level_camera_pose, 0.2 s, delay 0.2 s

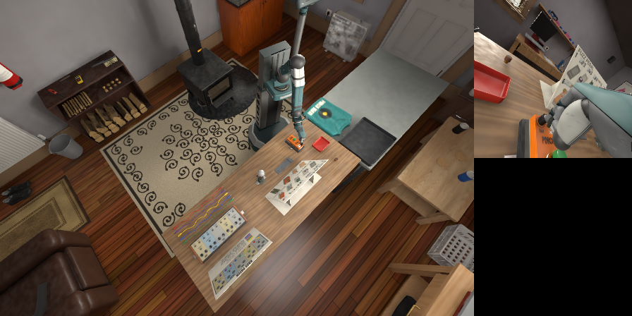R 399 1472 809, 7 95 -29, 19 -30 -94, 0, tips 21 44 81, 17 49 125, 6 44 75. Base. Camera 1551, -7 90 42, 100 7 0
R600868452507595471519470406000t500500500i500500500m500500500 B500500500

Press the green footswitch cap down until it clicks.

R593864458505596471514471405000t500500501i500499500
